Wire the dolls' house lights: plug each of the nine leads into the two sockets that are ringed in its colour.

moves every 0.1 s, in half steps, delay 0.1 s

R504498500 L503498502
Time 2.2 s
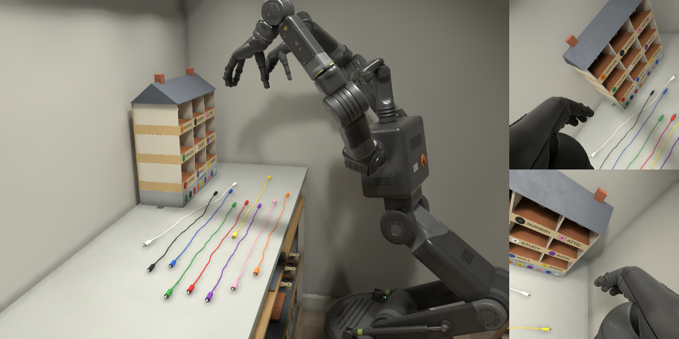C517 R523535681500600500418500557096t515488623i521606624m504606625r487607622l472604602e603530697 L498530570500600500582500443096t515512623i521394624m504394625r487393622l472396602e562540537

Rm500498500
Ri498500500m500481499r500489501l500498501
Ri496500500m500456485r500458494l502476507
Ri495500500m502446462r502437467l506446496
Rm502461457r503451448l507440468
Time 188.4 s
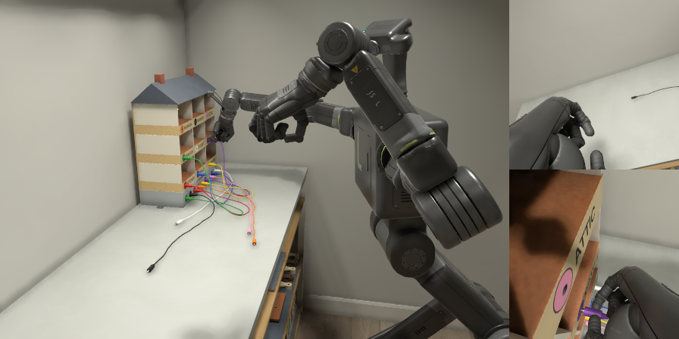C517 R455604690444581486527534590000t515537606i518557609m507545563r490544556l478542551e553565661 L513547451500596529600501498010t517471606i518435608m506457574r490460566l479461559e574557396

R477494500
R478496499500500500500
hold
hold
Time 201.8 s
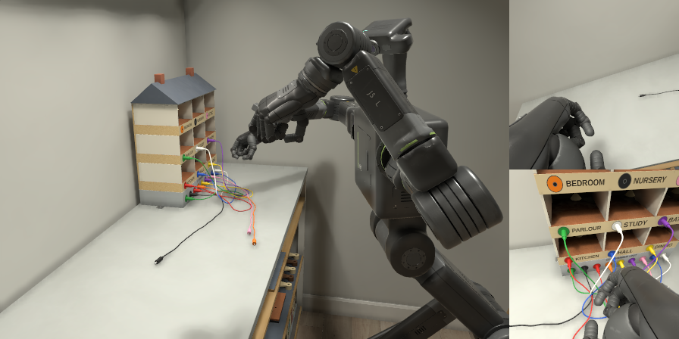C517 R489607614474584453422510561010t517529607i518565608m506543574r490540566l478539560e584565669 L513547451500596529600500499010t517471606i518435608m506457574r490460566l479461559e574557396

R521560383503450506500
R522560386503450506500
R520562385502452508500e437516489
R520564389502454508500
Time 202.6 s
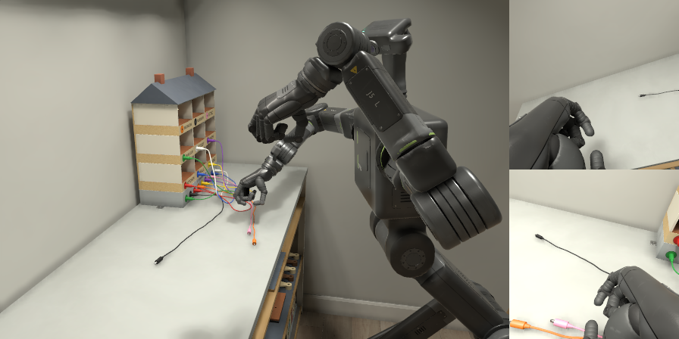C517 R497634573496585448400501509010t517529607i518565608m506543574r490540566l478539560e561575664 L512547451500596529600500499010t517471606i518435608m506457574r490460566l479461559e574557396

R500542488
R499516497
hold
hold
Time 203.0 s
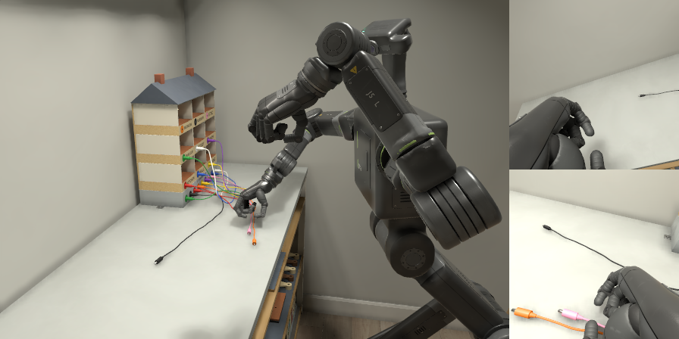C517 R497639571496585447400500507010t517529607i518565608m506543574r490540566l478539560e559578663 L512547451500596529600500499010t517471606i518435608m506457574r490460566l479461559e574557396

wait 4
R499498502
hold
R499500502
hold
hold
R497510477500496500500
R493524457500494500500e456522477
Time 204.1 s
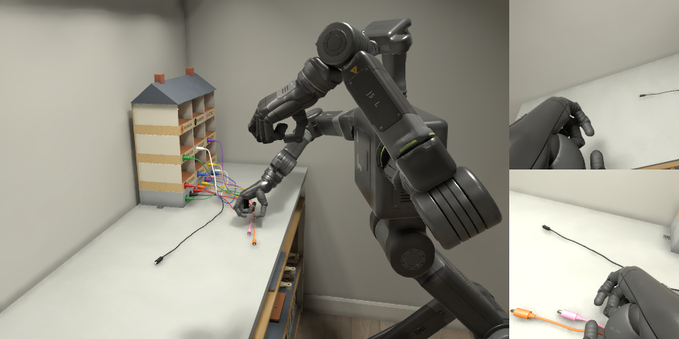C517 R497640569497585447400500506010t517529607i518565608m506543574r490540566l478539560e558579662 L513547451500596529600500499010t517471606i518435608m506457574r490460566l479461559e574557396

R493534452500494500500e453528473
R494534466500496500500e469526478
R498530483e485522487
R500524493e493516492
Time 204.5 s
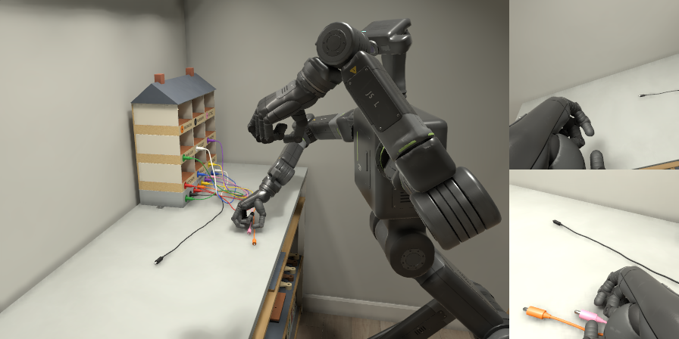C517 R496647563499585447400500503010t517529607i518565608m506543574r490540566l478539560e551584657 L512547451500596529600500499010t517471606i518435608m506457574r490460566l479461559e574557396

R501516498e498510496
hold
hold
Rt500499501
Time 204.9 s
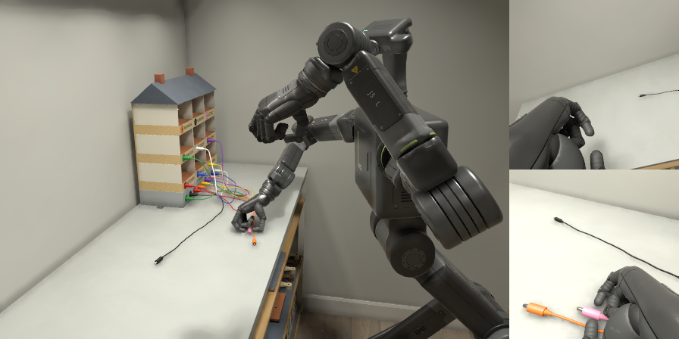C517 R496648562498585447400500503010t518529606i518565608m506543574r490540566l478539560e551585657 L513547451500596529600500499010t517471606i518435608m506457574r490460566l479461559e574557396

hold
Rt500504501i501495500
hold
Ri501495500
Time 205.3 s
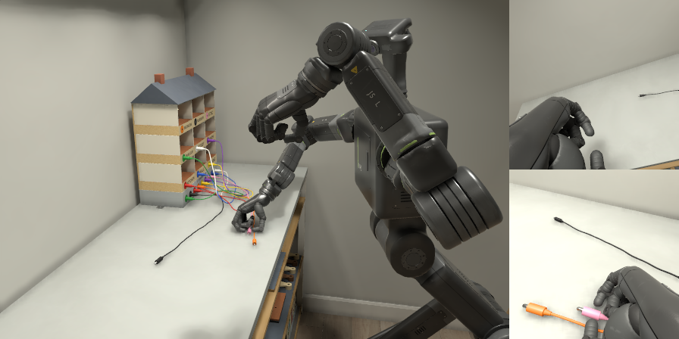C517 R496648562499585447400500503006t518531606i518562608m506543574r490540566l478539560e551585657 L513547451500596529600500499010t517471606i518435608m506457574r490460566l479461559e574557396

R499504502i500495500
Rt499502501i500495500
Rt499502501i500495500
Rt499499500i500499499
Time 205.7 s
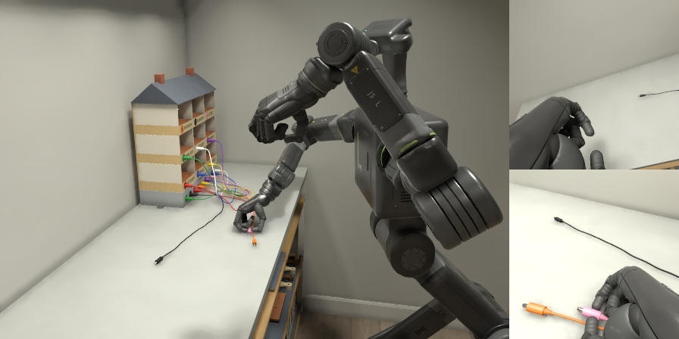C517 R496648562498585447400500503002t518533606i518557609m506543574r490540566l478539560e551585657 L513547451500596529600500499010t517471606i518435608m506457574r490460566l479461559e574557396

Rt500510495i502489494m500500498r500500499l501500499
Rt502521488i505481486m500500497r500500497l501500497
Rt503527482i506476480m500500497
R499494502m500500497r500500497l501500497
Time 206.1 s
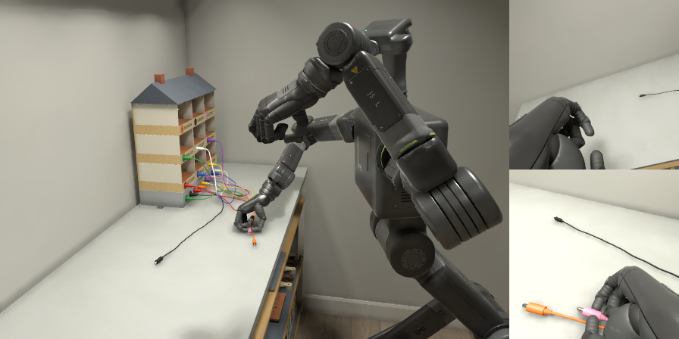C517 R496648562498585447400500503000t519535605i519555607m506543571r490540563l479539557e551585657 L513547451500596529600500499010t517471606i518435608m506457574r490460566l479461559e574557396

R499476502t503526482m500500497r500500497l501500497
R498450503t503526482i506475480m500500497r500500497
R500424504t502523485i505478483m500500497r500500497l500500498
R500408521500504500500t501519488i504481487m500500497r500500497l500500498
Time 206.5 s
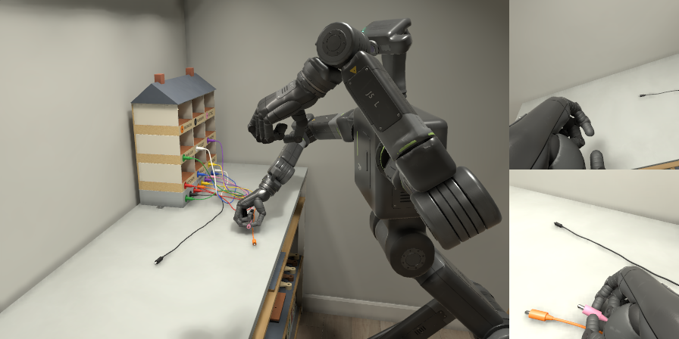C517 R496640563498585447400500504000t518536606i519555608m507543568r491540560l479539554e552581658 L512547451500596529600500499010t517471606i518435608m506457574r490460566l479461559e574557396

R499402550500510500500t501515491i503484490m500500497l500500498
R496408583499516497500t501512493i503486492m500500497r500501497l500501498e572438539
R497422605499522495500t502514492i503485491m500500497e591446539
R496432615497524494500t502517489i504483488m500501498r499501499l500501499e601458533
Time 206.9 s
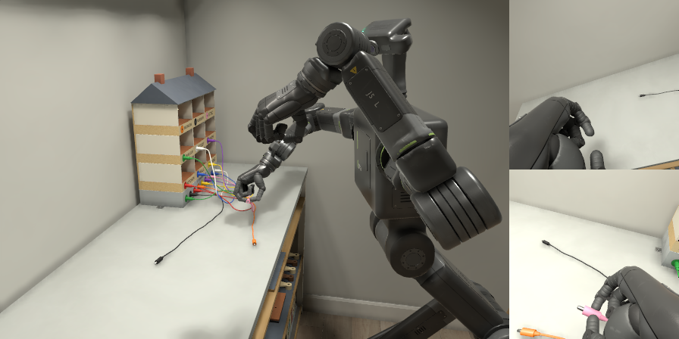C517 R495620580493585447401502516000t518535606i519555608m507543563r491540557l479540551e564570665 L512547451500596529600500499010t517471606i518435608m506457574r490460566l479461559e574557396

R497436618497526494500t502517490r499501499l500501499
R496436620498526496500t501514492i503486491m500502499r499502499
R494436619499526495500t501513493i503487492l500501500
R493436621499526495500r500502500l500501500
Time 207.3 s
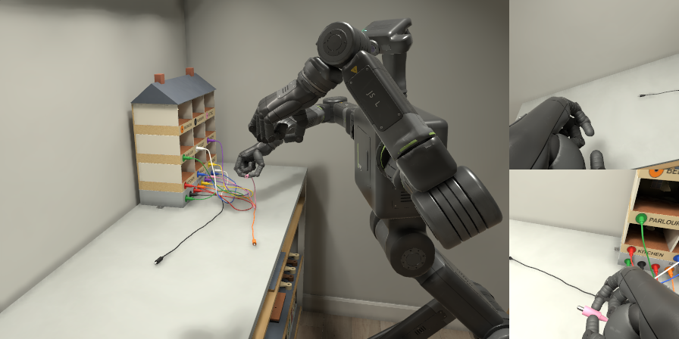C517 R494609601487584448405505532000t518535606i519555608m507545562r490542556l478541551e584566669 L512547451500596529600500499010t517471606i518435608m506457574r490460566l479461559e574557396

R493438616499524495500t501514492i503486491
R495436617499524495500
R495436617499524495500t502513493i503487492
R495436617499526495500
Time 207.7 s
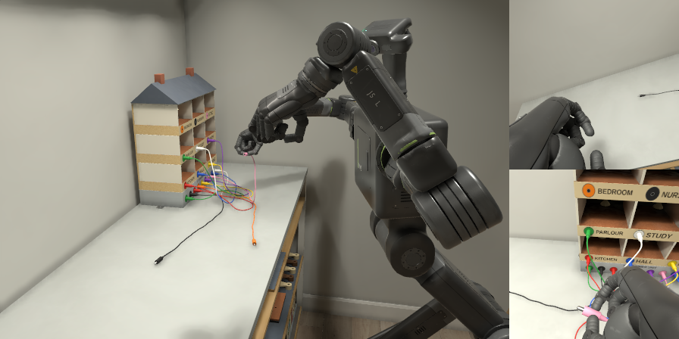C517 R493596624482584449412509547000t518535606i519555608m507546562r490543556l478542551e595565669 L513547451500596529600500499010t517471606i518435608m506457574r490460566l479461559e574557396

R493438616499526495500
R493438616499526495500e502504501
R493438616499526495500e494506503
R493436616499526495500t501515491i503486490
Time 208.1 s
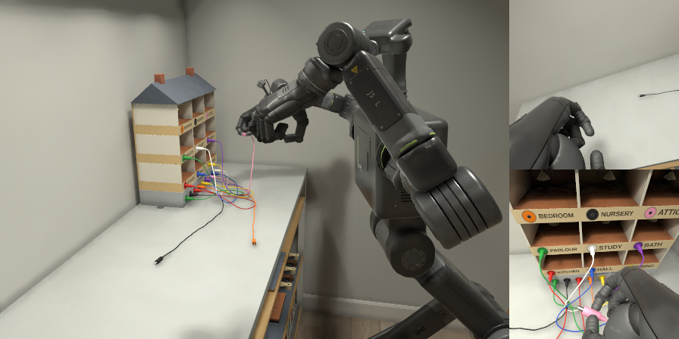C517 R492582651475584452424514563000t518535606i519555608m507546562r490543556l478542551e597565669 L513547451500596529600500499010t517471606i518435608m506457574r490460566l479461559e574557396

R491436615499526495500t502517489i504483488
R487442610497532494500t501515492i503486491r500500499
R480452604494544494500t502517490i504483489
R467468585494554494500t502520487i504481486
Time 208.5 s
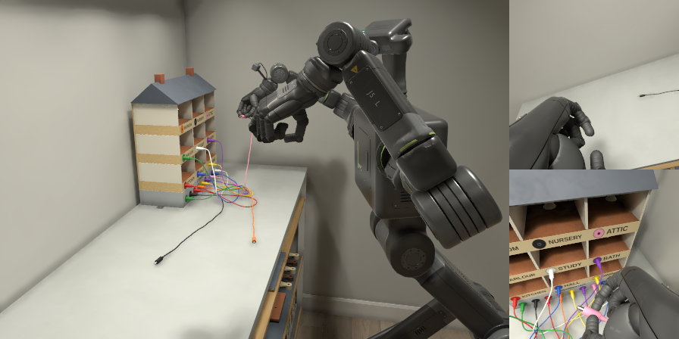C517 R489572670469584455439518577000t518535606i519555608m507546562r490543556l478542551e590564669 L513547451500596529600501499010t517471606i518435608m506457574r490460566l479461559e574557396

R462486559492558493500t503522485i505479484
R456500537492560493500t503525483i506477481
R456508525491562495500t503527480i506475479
R455510522491562495500t503524483i506477482
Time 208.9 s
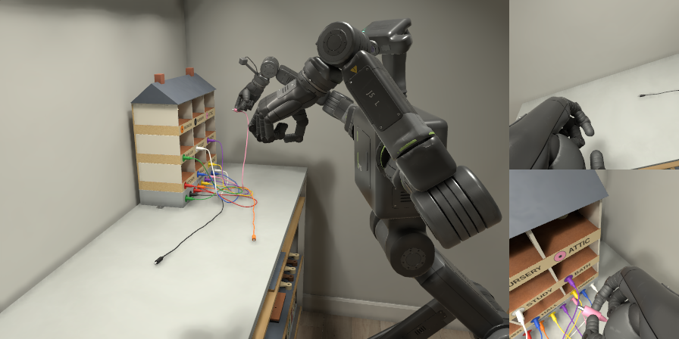C517 R480572681454583467480527594000t518536606i519555608m507546562r490543555l478542551e579562669 L512547451500596529600500499010t517471606i518435608m506457574r490460566l479461559e574557396

R456510521490560494500t503522485i505479484
R450512519490556494500t502518488i504482487l500501499e427484483
R440516521491552495500t501514492i503486491e421480477
R433518519495538497500t501513493i503487492
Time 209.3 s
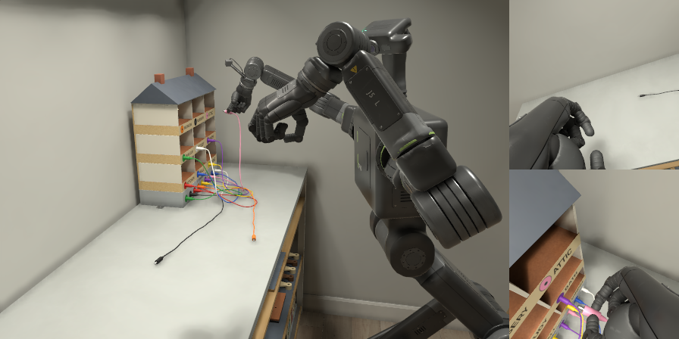C517 R469575686447582479517534593000t518535606i519555609m507546562r490543555l478543550e565559665 L512547451500596529600500499010t517471606i518435608m506457574r490460566l479461559e574557396

R434522518498520499500i503487491l500500501
R450516510
R476508505500502500500t502516490i504484489l501499501
R495500501i504485490
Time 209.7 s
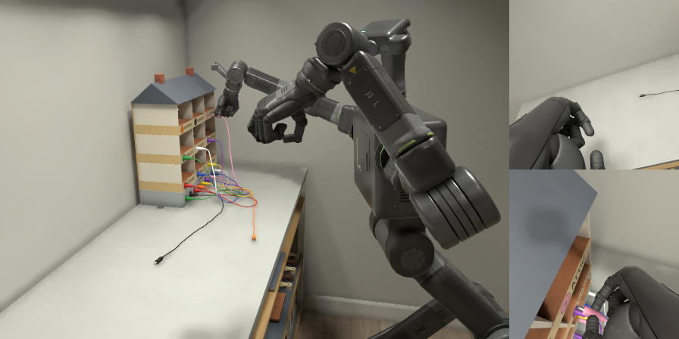C517 R461578688447583482522534591000t518535606i519555608m507546562r490543555l478542551e554558661 L512547451500596529600500499010t517471606i518435608m506457574r490460566l479461559e574557396

Rt502513492i503487491
hold
hold
hold
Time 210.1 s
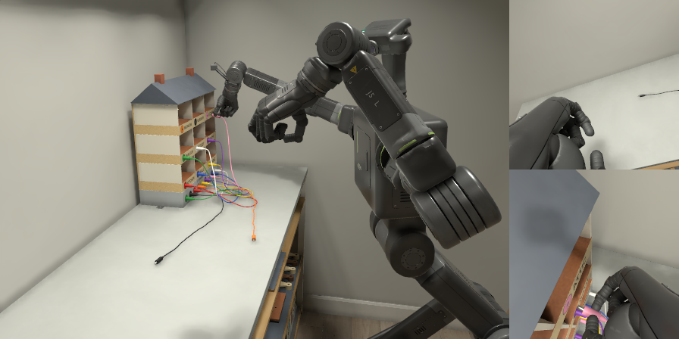C517 R461578688447583482522534591000t518535606i519555608m507546562r490543555l478542551e554558661 L512547451500596529600500499010t517471606i518435608m506457574r490460566l479461559e574557396

R502498497
hold
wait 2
R494502503501494498500
R485504505501488498500
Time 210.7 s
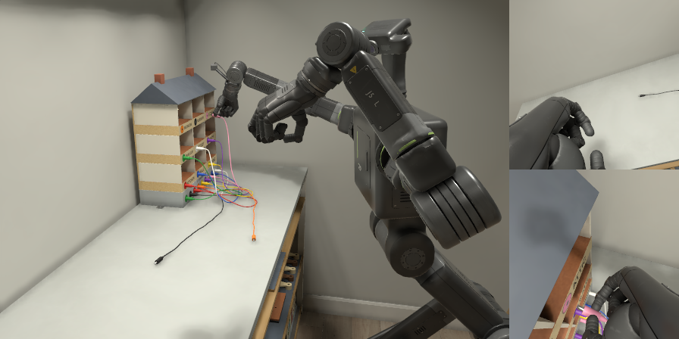C517 R461578688447583482522534591000t518535606i519555608m507546562r490543555l478542551e554558661 L512547451500596529600500499010t517471606i518435608m506457574r490460566l479461559e574557396

R483502506501490498500
R484500504
R485498503
R487498502500500500500
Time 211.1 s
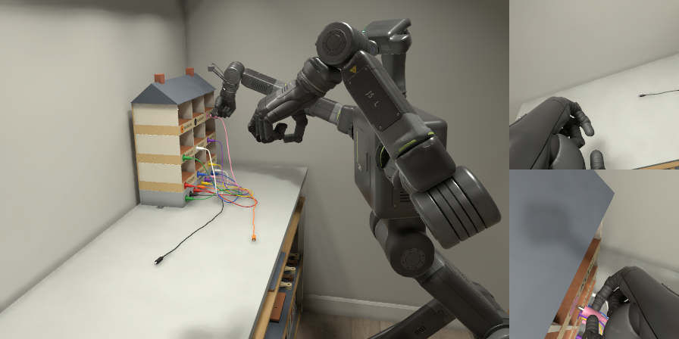C517 R457579689449583479517534593000t518535606i519555608m507546562r490543555l478542551e550557659 L512547451500596529600500499010t517471606i518435608m506457574r490460566l479461559e574557396

R493496500
Rt502516491i503485490
Rt502519489i504482488
Rt503521486i505480485
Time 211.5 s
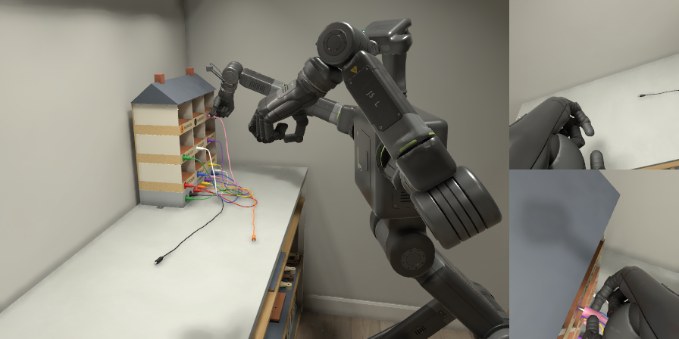C517 R457579689449583479517534593000t518535606i519555608m507546562r490543555l478542551e549557658 L512547451500596529600500499010t517471606i518435608m506457574r490460566l479461559e574557396

Rt503524484i505478483
Rt504526481i506476480
R494494499501502503500t504527480i506475479
R494490499500506507500
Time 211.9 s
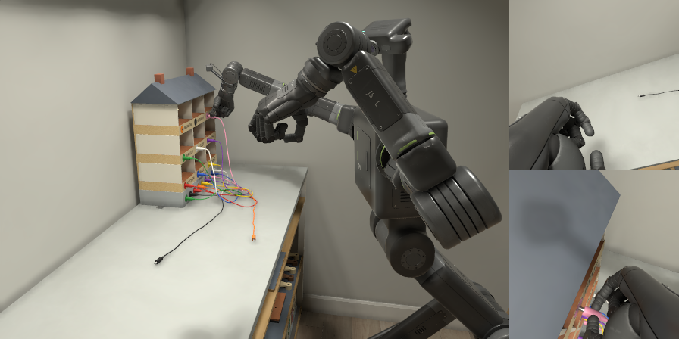C517 R457578689449583479517534593000t517535606i519555609m507546562r490543555l478542551e549557658 L512547451500596529600500499010t517471606i518435608m506457574r490460566l479461559e574557396

R490488497503508511500
R488490497504510514500
R483490497503508511500
R481492496500506507500
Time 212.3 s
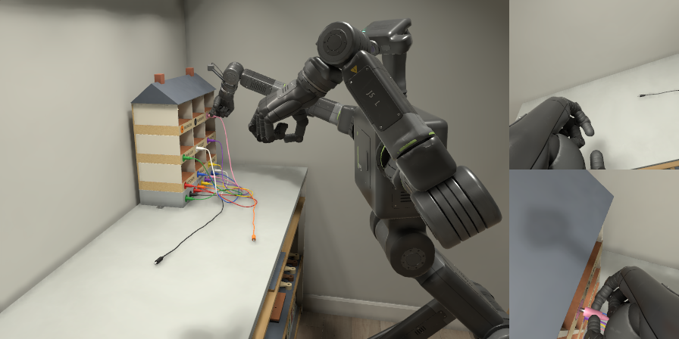C517 R456578690443580484521533592000t516536606i518556609m507546562r490543555l478542551e551558659 L513547451500596529600500498010t517471606i518435608m506457574r490460566l479461559e574557396

R479492497t507526480i507474477
R476492498
R476492498502500501500t507525481
hold
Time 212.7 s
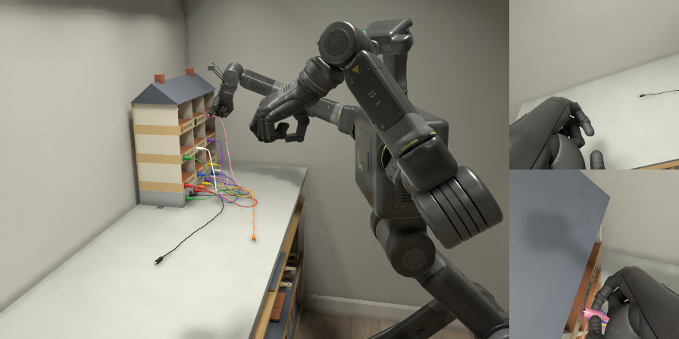C517 R455577690441580485523534591000t514537606i518557609m507546562r490543555l478542551e549558658 L513547451500596529600501498010t517471606i518435608m506457574r490460566l479461559e574557396

hold
hold
hold
hold
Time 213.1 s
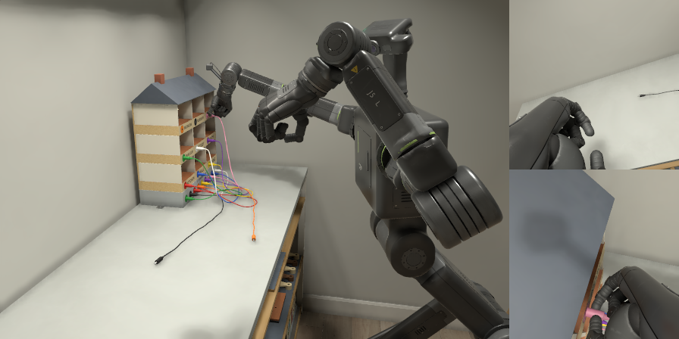C517 R454577690441580486523533591000t514537606i518557609m507546562r490543555l478542551e548557658 L513547451500596529600500499010t517471606i518435608m506457574r490460566l479461559e574557396

R495496497t505519488i505479485
R501498498500500500500t501506497i501493496
R501498498t500499500i500501500
R504496498t500499500
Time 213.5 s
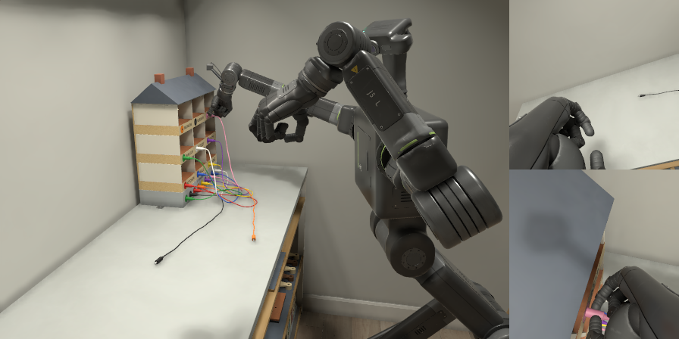C517 R454577690441580486523533591000t514536606i518557609m507546562r490543555l478542551e549557658 L512547451500596529600500499010t517471606i518435608m506457574r490460566l479461559e574557396

R514480499t500498500i500502500
R532464500503496499500t500497500i500502500
R560456488507488500500t500494500i499507499m500499502r500499502l500499501
R586464471510480499500t501494501i499507499m500499506r500499504l500498504
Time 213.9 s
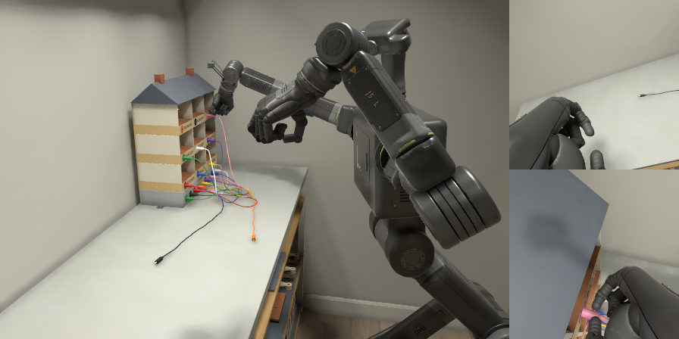C517 R458573690442580485521532592004t514533606i518560610m507546562r490543555l478542551e554557661 L512547451500596529600500499010t517471606i518435608m506457574r490460566l479461559e574557396

R606470452513470498500t502496501m500500507r500498507l500499503
R614478439516464496500t502499500i500501499m500500506r500500505l501499505
R603492417516460496500t502500500m500499505r500500502
R580506396515460497500m500499504r500500502l500500503
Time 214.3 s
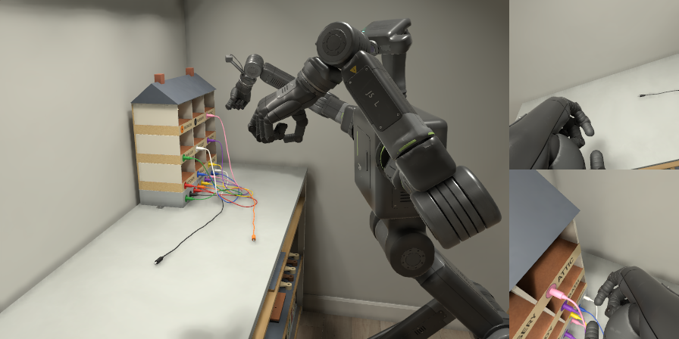C517 R478568680446582483503522597012t516529606i517566608m507545570r490541562l478540556e576561668 L512547451500596529600500499010t517471606i518435608m506457574r490460566l479461559e574557396

R541524381512462500500m500499503l500500502
R508538373507466500500r500500502l500500502
R485548369505470499500r500500502
R475550370503474499500m500500501
